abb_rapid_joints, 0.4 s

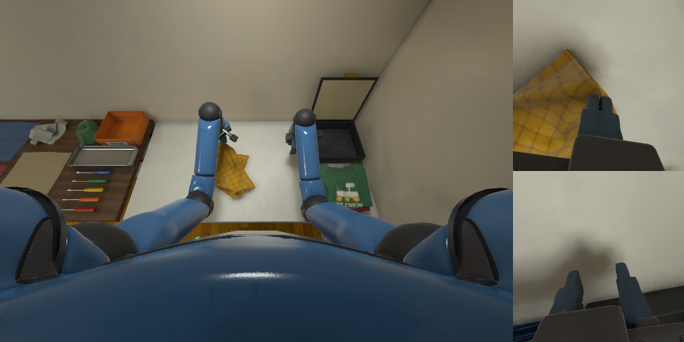R joints -5 20 96 -1 -108 -90, 570 -171 112, 14 0 -99, 99 9 14, 38. L joints -7 22 98 -1 -107 50, 591 158 140, 22 -1 -98, 67 -72 16, 2. Torso joints 670. Base. Head 0 63. Camera 94 0 796, 45 0 -89, 0 -100 0
T_ROB_R: MoveAbsJ [-5.5,20.1,96.1,-0.7,-108.2,-89.7], vmax, fine, tool0;
T_ROB_R: g_MoveTo 38.4;
T_ROB_L: MoveAbsJ [-6.7,22.2,97.6,-0.8,-107.2,50.1], vmax, fine, tool0;
T_ROB_L: g_MoveTo 2.0;
Set_torso [670.0];
Set_base [0.0,0.0,0.0];
Set_head [0.1,62.9];

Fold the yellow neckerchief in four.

T_ROB_L: MoveAbsJ [-4.7,21.1,100.5,-0.7,-106.8,36.8], vmax, fine, tool0;
T_ROB_L: g_MoveTo 3.5;
Set_base [0.0,-0.1,0.0];
